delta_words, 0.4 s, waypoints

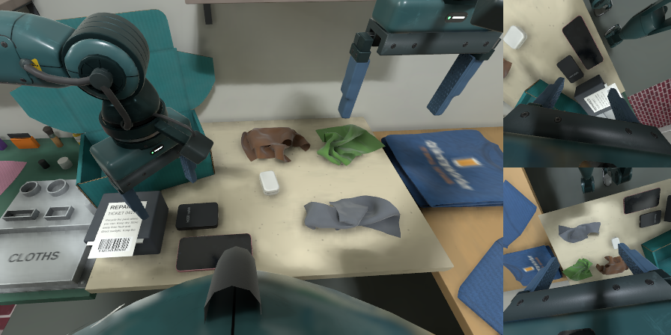R 180 178 268, 0 100 0, -100 0 -5, 110. L -132 308 227, -1 100 0, -66 0 -76, 82. Base. Head -3 48. Camera 494, 0 74 67, 100 0 0

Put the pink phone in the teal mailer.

R right 0 L right 43 down 60 near 13 ccw 26
